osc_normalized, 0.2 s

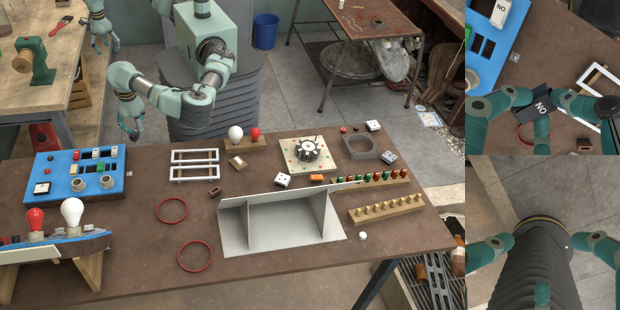R 389 -290 1005, -1 -1 -100, -91 -40 2, 66, tips 0 -41 147, 36 20 147, -35 20 147. L 398 289 998, 0 0 -100, -72 -70 0, 22, tips 0 18 146, 17 -10 146, -17 -11 146. Base. Camera 477 1308 1903, -28 -62 -73, -91 40 1

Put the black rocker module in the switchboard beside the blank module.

[0.002, 0.000, -0.001, 0.000, 0.000, 0.000, 0.07, 0.000, 0.000, 0.000, 0.000, 0.000, 0.000, 0.000, 0.000, 0.000, 0.264, -0.051, -0.073, 0.001, 0.005, 0.143, 0.89, 0.000, 0.000, 0.000, 0.000, 0.000, 0.000, 0.000, 0.000, 0.000, 0.000, 0.000, 0.000]
